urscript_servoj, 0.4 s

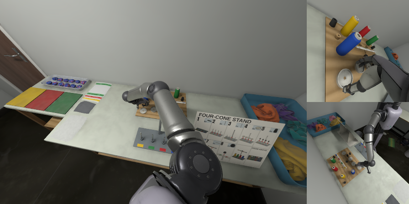R joints 95 34 37 62 90 74 -45, 535 -367 68, 0 0 -100, -27 -96 0, 68, tips 13 -1 104, 20 80 106, 5 80 105, -8 34 55. Torso joints 826. Base. Head -45 49. Camera 107 -57 716, 46 -47 -75, -71 -70 0
servoj([1.6655, 0.5886, 0.6433, 1.0784, 1.5783, 1.2849, -0.7783])
rq_move(40)
set_thumb([0.013, -0.001, 0.104])
set_index([0.020, 0.080, 0.106])
set_middle([0.005, 0.080, 0.105])
set_ring([-0.008, 0.034, 0.055])
set_torso([0.826])
set_base([0.000, 0.000, 0.0000])
set_head([-0.7913, 0.8493])

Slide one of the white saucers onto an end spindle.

servoj([1.6248, 0.5734, 0.6452, 1.0529, 1.5776, 1.2632, -0.7676])
set_ring([-0.009, 0.034, 0.055])
set_base([0.000, 0.000, -0.0001])
